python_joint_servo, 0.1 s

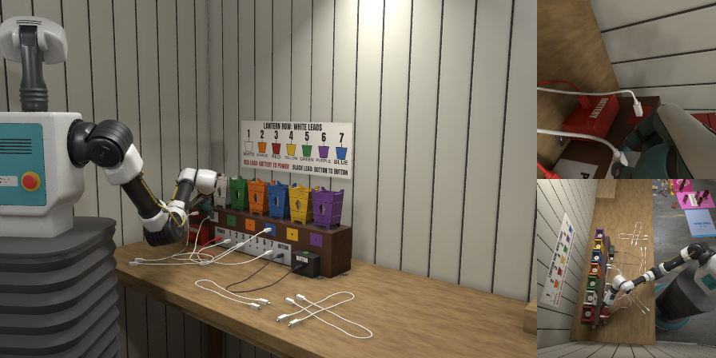R joints 29 14 90 26 -68 -66, 632 -311 126, 51 -36 -78, 59 81 1, 2, tips 17 36 124, 17 61 127, 7 45 63, -10 43 56, -22 42 51. Torso joints 415. Base. Camera -1153 -689 530, 99 8 -14, 8 -100 0
arm.servo_j([0.513, 0.243, 1.562, 0.457, -1.190, -1.157])
arm.gripper.move(0.002)
arm.move_thumb(0.017, 0.036, 0.124)
arm.move_index(0.017, 0.061, 0.127)
arm.move_middle(0.007, 0.045, 0.063)
arm.move_ring(-0.010, 0.043, 0.056)
arm.move_little(-0.022, 0.042, 0.051)
torso.move(0.415)
base.move(0.000, 0.000, 0.000)

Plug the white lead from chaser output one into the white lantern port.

arm.servo_j([0.512, 0.243, 1.567, 0.454, -1.194, -1.156])
arm.gripper.move(0.011)
arm.move_thumb(0.016, 0.028, 0.124)
arm.move_index(0.016, 0.067, 0.126)
arm.move_middle(0.007, 0.044, 0.068)
arm.move_ring(-0.010, 0.043, 0.059)
arm.move_little(-0.022, 0.042, 0.054)
